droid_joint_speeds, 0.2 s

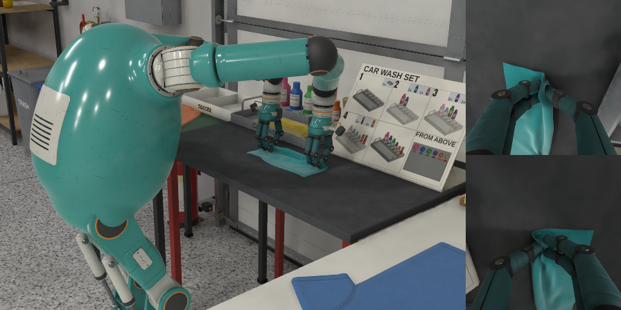R joints 102 74 -101 100 97 -65 -140, 484 -296 816, -5 0 -100, -100 -8 5, 0, tips 0 -10 143, 12 7 144, -12 6 144. L joints 100 17 -79 73 -95 82 82, 467 -94 816, -4 -1 -100, 99 9 -4, 0, tips 0 10 144, 12 -8 144, -12 -6 145. Torso joints 437. Base. Camera -768 -1503 1468, 57 74 -34, 79 -61 -1

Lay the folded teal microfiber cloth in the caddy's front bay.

[0.00, 0.02, 0.00, 0.03, -0.01, 0.00, 0.01, 1.00, 0.000, -0.013, 0.010, 0.000, 0.015, 0.009, 0.000, 0.008, 0.009, 0.00, 0.00, 0.00, 0.02, 0.00, 0.00, 0.02, 1.00, 0.000, 0.020, 0.010, 0.000, -0.011, 0.009, 0.000, -0.015, 0.006, 0.000, 0.000, 0.000, 0.00]
